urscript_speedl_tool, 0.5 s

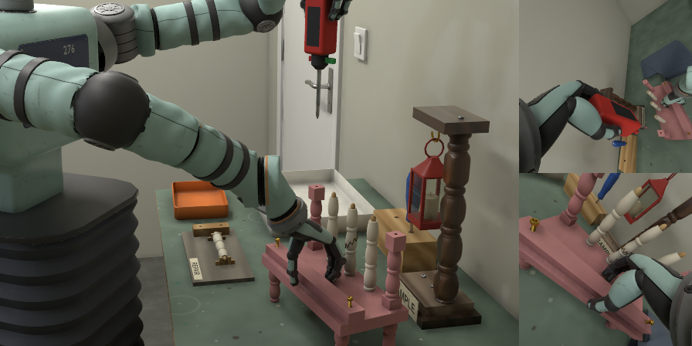R 87 494 1020, -2 100 0, 94 2 34, 48, tips 13 9 105, 17 71 105, 4 68 105. L 104 84 1160, 2 100 3, -80 -1 60, 37, tips 11 -12 104, 17 -60 105, 3 -62 105. Base. Camera 1415, 0 30 96, 100 0 0

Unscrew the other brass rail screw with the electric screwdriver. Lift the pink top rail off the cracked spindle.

speedl(in_tool([0.001, 0.000, -0.029, -0.01, 0.02, 0.00]), a=5) # right
rq_move(110) # right
set_thumb([0.000, 0.003, 0.000]) # right
set_index([0.000, -0.003, 0.001]) # right
set_middle([-0.002, -0.001, 0.000]) # right
speedl(in_tool([0.010, 0.019, -0.001, -0.01, -0.03, -0.07]), a=5) # left
rq_move(188) # left
set_thumb([0.000, 0.000, 0.000]) # left
set_index([0.000, 0.000, 0.000]) # left
set_middle([0.000, 0.000, 0.000]) # left
set_base([0.000, 0.000, 0.000])
